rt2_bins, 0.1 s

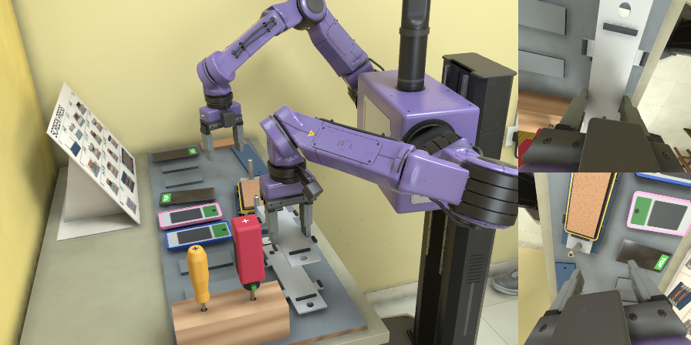R 500 -80 136, 0 1 -100, 89 46 0, 76. L 396 306 121, 0 1 -100, -99 -17 0, 55. Base. Camera 514 1118 662, -7 -89 -45, -99 11 -6

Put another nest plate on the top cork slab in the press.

0 138 109 127 128 128 150 49 131 109 129 129 128 126 121 128 128 128
